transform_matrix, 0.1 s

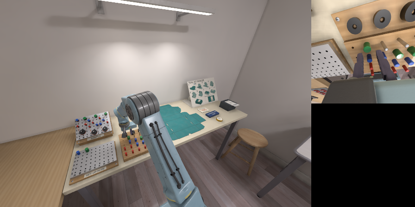R 589 114 52, 0 0 -100, 0 -100 0, 28. Camera 22 146 610, 79 -36 -50, -42 -91 0
matrix: 1.000 0.000 0.001 0.589 0.000 -1.000 0.003 0.114 0.001 -0.003 -1.000 0.052; gripper: 0.028

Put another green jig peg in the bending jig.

matrix: 1.000 0.001 0.000 0.589 0.001 -1.000 0.000 0.115 0.000 0.000 -1.000 0.045
